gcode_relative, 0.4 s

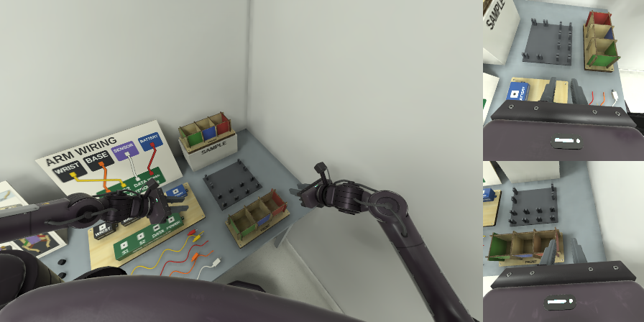R 503 -120 176, 49 47 -73, 69 -72 0, 29. L 377 281 152, 50 -52 -69, -73 -69 0, 29. Base. Head 11 50. Camera 129 15 749, 63 12 -77, 19 -98 0

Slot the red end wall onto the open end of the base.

T1 G91 G1 X-0.6 Y-1.8 Z2.4
